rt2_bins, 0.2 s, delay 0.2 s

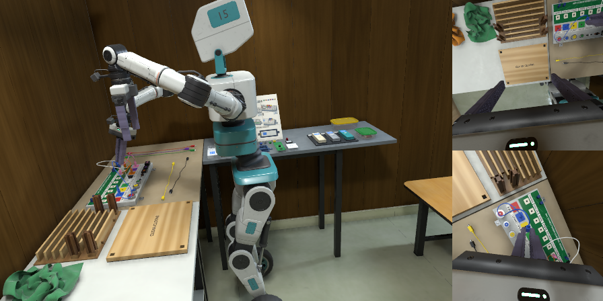R 580 64 972, 28 10 -96, 79 -58 17, 11. L 409 379 1189, 0 0 -100, 0 -100 0, 128. Base. Camera 100 1493 1481, -1 -94 -34, -99 5 -10

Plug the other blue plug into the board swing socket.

0 146 152 101 161 113 108 244 128 128 128 128 128 128 0 128 128 128
